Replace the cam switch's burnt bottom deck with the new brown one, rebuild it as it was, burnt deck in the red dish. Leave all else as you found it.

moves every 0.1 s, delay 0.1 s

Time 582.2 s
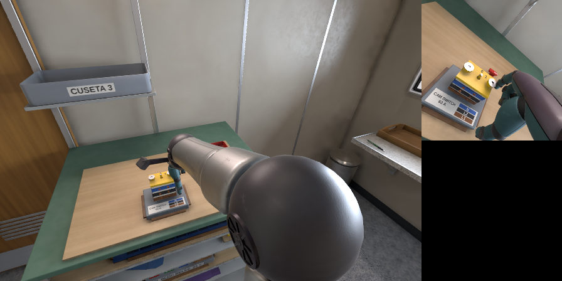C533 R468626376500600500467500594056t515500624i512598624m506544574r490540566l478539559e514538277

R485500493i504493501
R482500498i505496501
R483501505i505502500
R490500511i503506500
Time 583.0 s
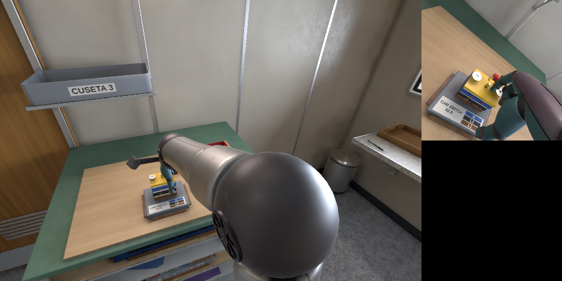C533 R462626377500600500466500594051t515500624i518589626m506544574r490540566l478539559e511539280

R516499503i496504499
R515499497
R513499493i497497500
R508500489i498495500
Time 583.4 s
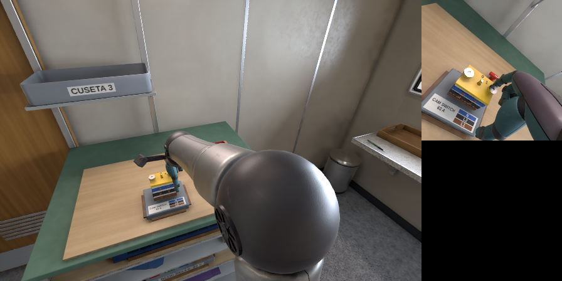C533 R467626379500600500466500594056t515500624i516599625m506544574r490540566l478539559e512539280

R503500487i499493501
R497500487i500493501
R493500488i502492502
R489500490i503492502
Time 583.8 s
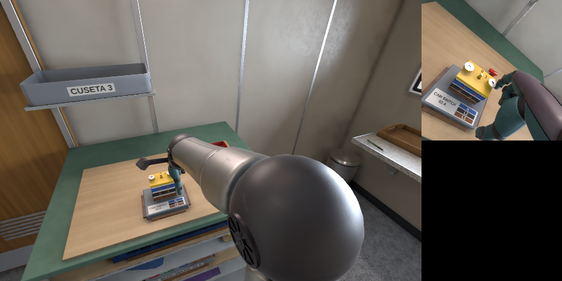C533 R468626375500600500467500594055t515500624i511597624m506544574r490540566l478539559e514538277

R485499493i504494501
R481500498i505496501
R480501503i505500501
R489501510i504505500
